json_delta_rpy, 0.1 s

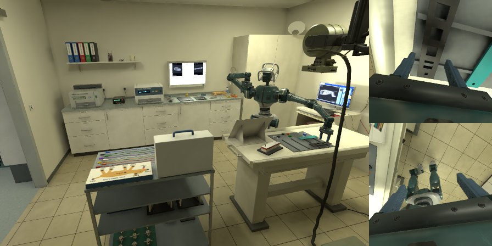R 319 -149 429, 0 0 -100, 0 -100 0, 110. L 383 700 66, 0 0 -100, -63 -78 0, 65. Base. Camera 2572 729 876, -73 -60 -34, -63 78 -1

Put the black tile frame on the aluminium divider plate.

{"left": {"position": {"x": 0.0, "y": 0.0, "z": -4.6}}}
